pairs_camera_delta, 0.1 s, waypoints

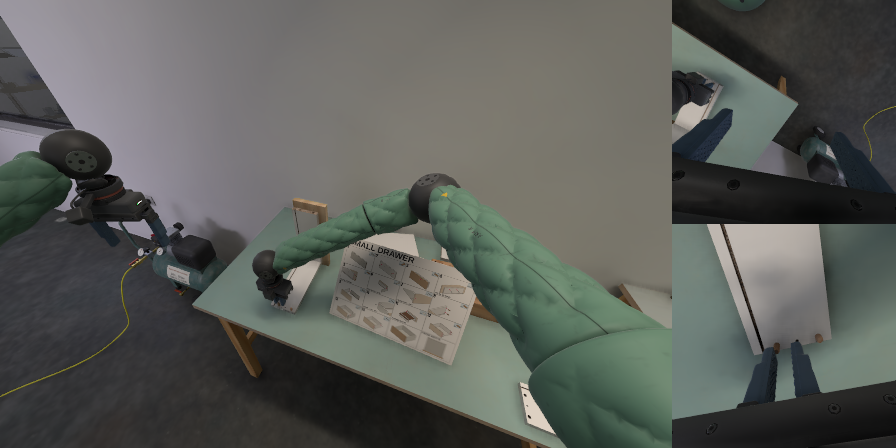R -203 277 853, 2 74 67, 94 22 -27, 17. L -464 39 555, 0 78 63, -100 0 0, 110. Base. Camera 802, 0 -78 -62

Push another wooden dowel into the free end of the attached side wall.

R: position x=+4 y=+6 z=+4 rotation rx=+0.0 ry=+0.4 rz=+0.3 | L: position x=+0 y=+0 z=+0 grip=+1 | base forward=+0 left=+1 turn_left=+0.0
